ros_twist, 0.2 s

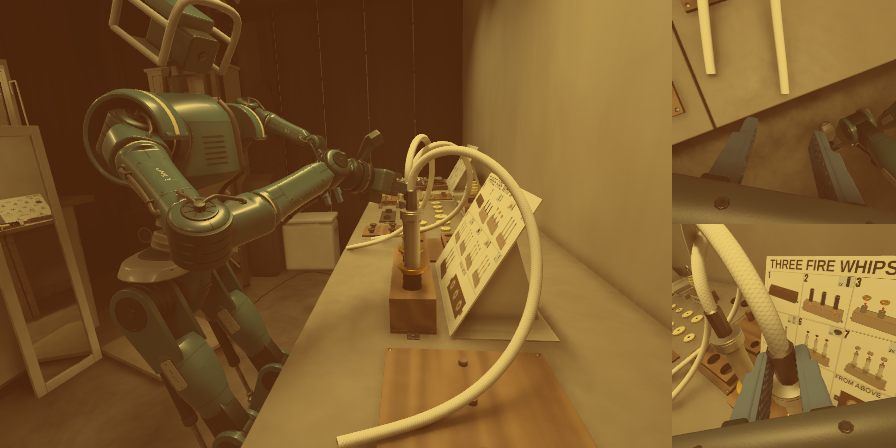R 547 0 256, 68 66 -32, 69 -72 -2, 22. L 292 423 163, 29 -19 -94, -54 -84 1, 48. Base. Camera 562 -882 388, -20 95 -23, 98 19 -7

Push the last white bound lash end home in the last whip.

right_twist: {linear: {x: 0.017, y: 0.031, z: -0.003}, angular: {x: 0.00, y: 0.00, z: 0.00}}
right_gripper: {position: 0.000}
left_twist: {linear: {x: 0.000, y: 0.000, z: 0.000}, angular: {x: 0.00, y: 0.00, z: 0.00}}
left_gripper: {position: 0.048}
cmd_vel: {linear: {x: 0.000, y: 0.000}, angular: {z: 0.00}}
